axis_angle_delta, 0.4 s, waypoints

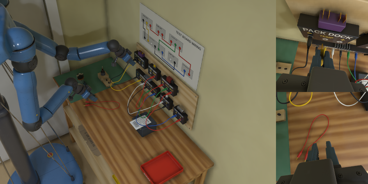R 429 -106 142, 58 0 -82, 0 -100 0, 22. L 739 -81 285, 59 0 -81, 0 -100 0, 11. Base. Camera -56 -1390 1437, 40 62 -68, 84 -54 0

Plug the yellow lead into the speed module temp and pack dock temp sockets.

right position: 0.0 0.0 0.0
left position: 1.3 -0.4 -0.1; rotation: -0.09 1.00 0.00 2.3; gripper: 0.0
base: 0.0 0.0 0.0
